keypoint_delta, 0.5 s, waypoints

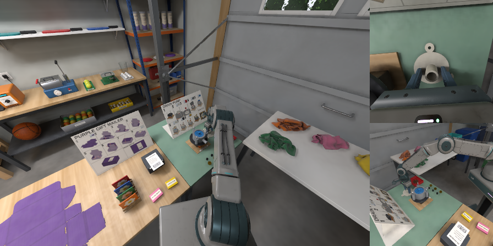R 217 796 751, 1 100 0, 78 0 62, 48. Base. Camera 822, 0 68 73, 100 0 0

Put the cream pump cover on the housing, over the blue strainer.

R501500500537499530462500470 B500500500
